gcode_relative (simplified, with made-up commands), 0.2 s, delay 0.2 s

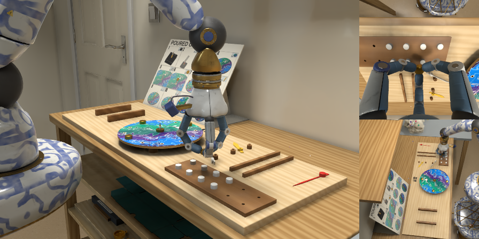R 419 -232 68, 0 0 -100, 50 87 0, 14, tips 0 -15 132, 13 8 132, -13 7 132. Base. Camera -52 -783 355, 57 78 -28, 81 -59 -1

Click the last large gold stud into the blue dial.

G91 G1 X14.3 Y44.8 Z1.2 A0.0 B0.0 C0.0 S0.0
